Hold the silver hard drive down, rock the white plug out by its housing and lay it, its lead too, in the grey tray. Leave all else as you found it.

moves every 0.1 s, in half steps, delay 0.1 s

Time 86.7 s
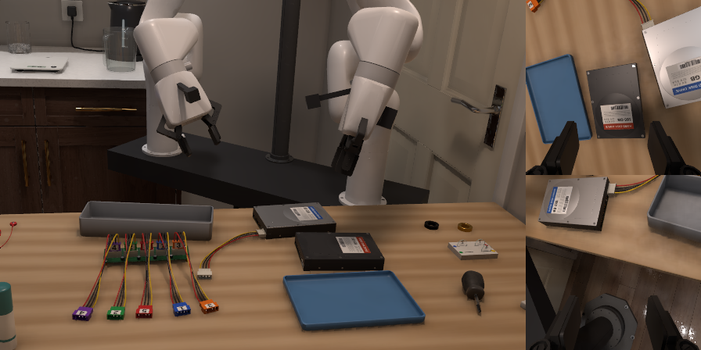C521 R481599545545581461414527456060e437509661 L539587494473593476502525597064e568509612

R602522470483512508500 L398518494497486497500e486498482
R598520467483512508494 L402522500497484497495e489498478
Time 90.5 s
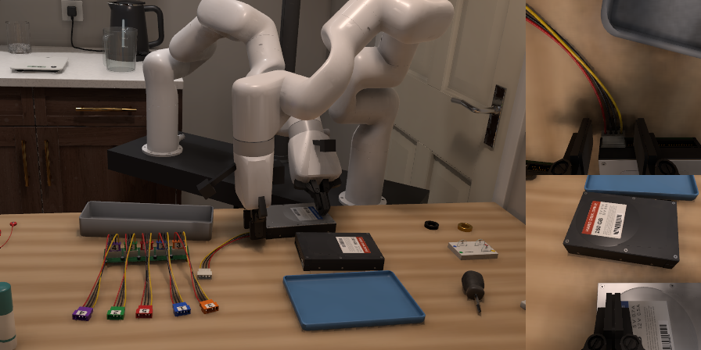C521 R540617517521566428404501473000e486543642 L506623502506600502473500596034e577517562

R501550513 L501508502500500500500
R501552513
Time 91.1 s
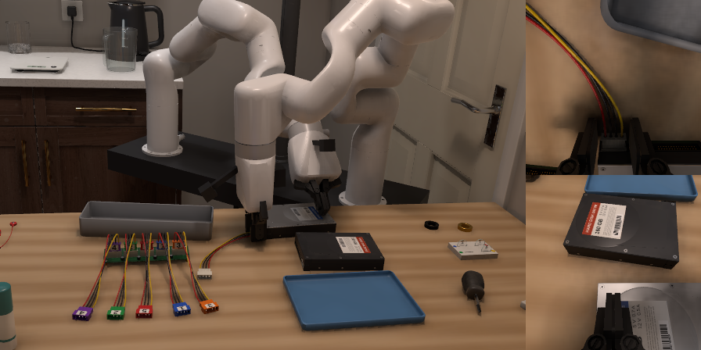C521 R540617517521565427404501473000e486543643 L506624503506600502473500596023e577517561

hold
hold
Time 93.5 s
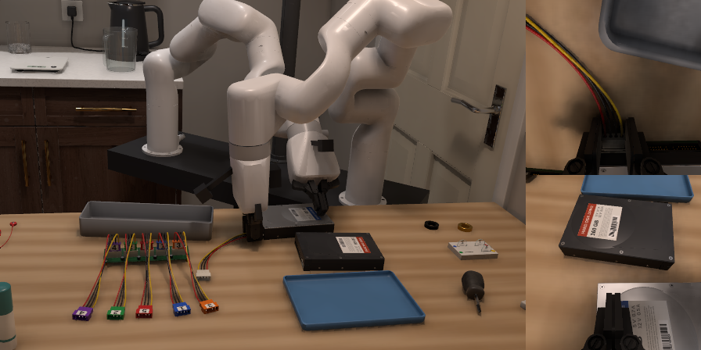C521 R539617517520565427403500474000e486544643 L505624502509600502477500597022e576518559

L485500496498486506500
L485500494498486506500
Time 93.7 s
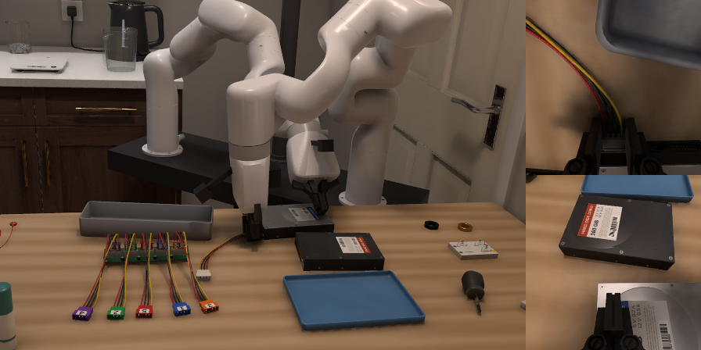C521 R539617517520565427403500474000e486544643 L505624502508600503473500596022e576518559

L484500498499498504500
L484500500497510503500
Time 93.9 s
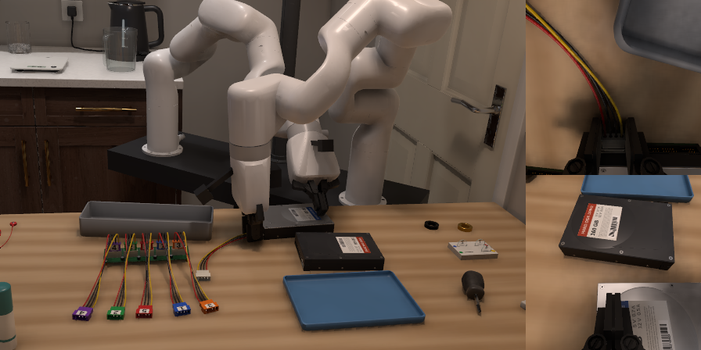C521 R539617517520565427403500474000e486544643 L505624501508600503469500595022e576518559

L482500503499516504500
L482500503499516504500
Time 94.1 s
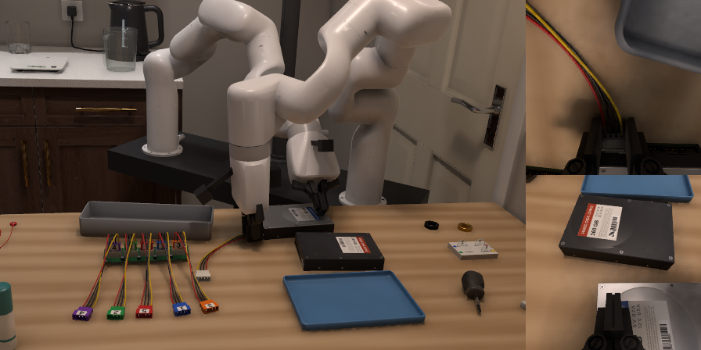C521 R539617517520565427403500474000e486544643 L505624501508600502472500596022e576518559

L483500501499506504500
L484500500499496504500
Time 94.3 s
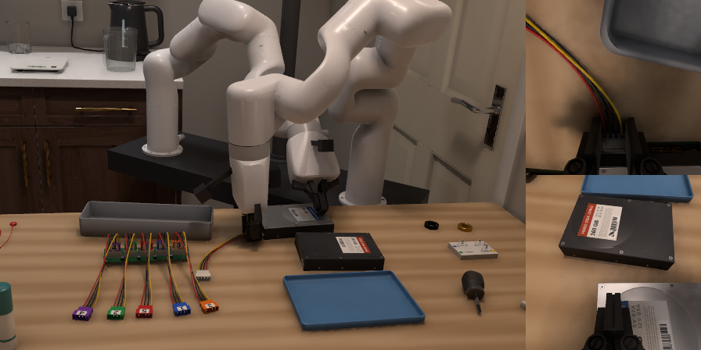C521 R539617517520565427403500474000e486544643 L505624502509600502476500597022e576518559

L484500498
L484500498499496504500
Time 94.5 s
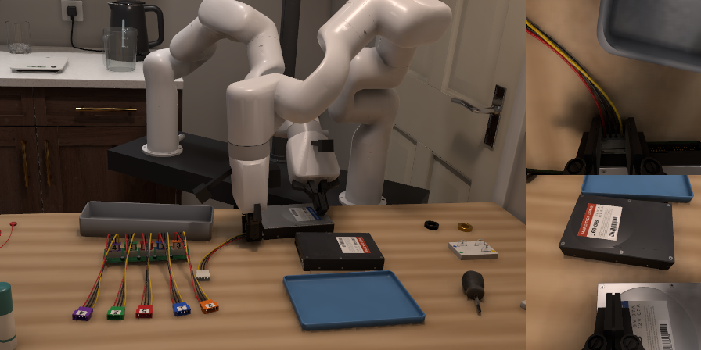C521 R539617517520565427403500474000e486544643 L504624502509600502474500597022e576518559

hold
hold
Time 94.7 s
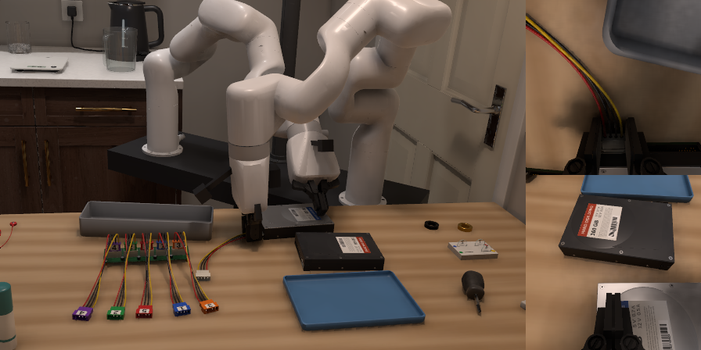C521 R539617517520565427403500474000e486544643 L504624502509600503473500596022e575518559

hold
L485500496498494506500
L485500496498490506500
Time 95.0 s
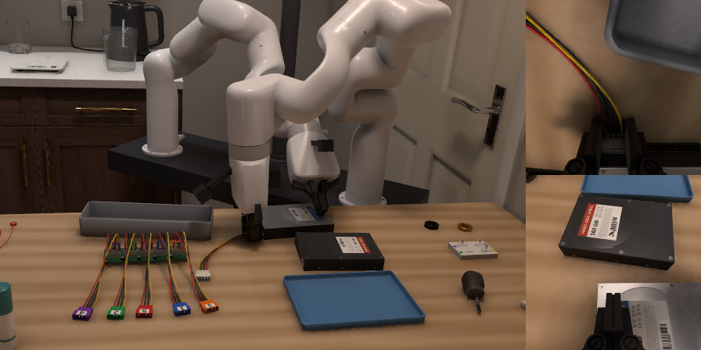C521 R539617517520565427403500474000e486544643 L504624502508600503473500596022e575518559

L484500498499496504500
L483500501499508504500
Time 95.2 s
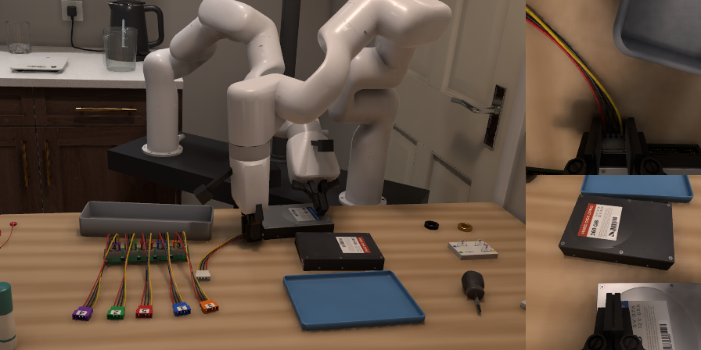C521 R539617517520565427403500474000e486544643 L504624501508600503469500595022e575518559

L484500504499516504500
L484500504499518504500
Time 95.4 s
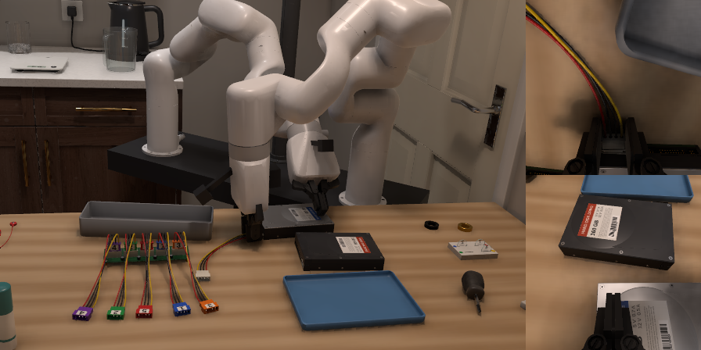C521 R539617517520565427403500474000e486544643 L504624501508600503472500596022e575518559

L483500501499508504500
L484500498499496504500
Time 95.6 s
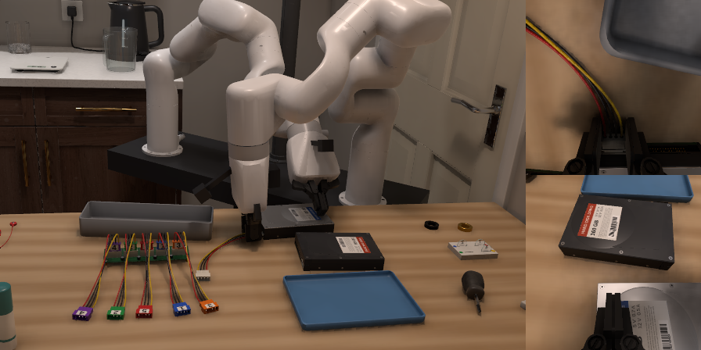C521 R539617517520565427403500474000e486544643 L504624502508600502477500597022e575518559

L484500498499492504500
hold
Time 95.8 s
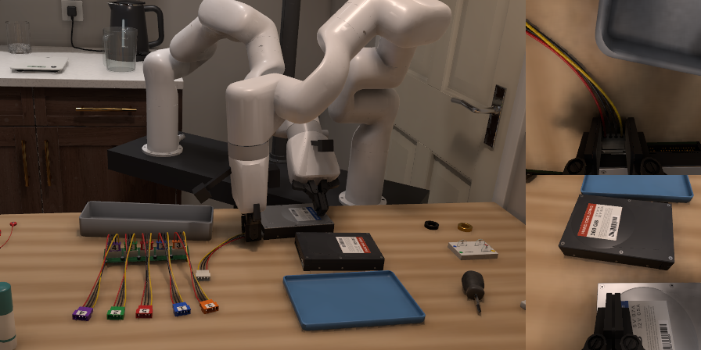C521 R539617517520565427403500474000e486544643 L504624502508600502474500597022e575518559

hold
hold
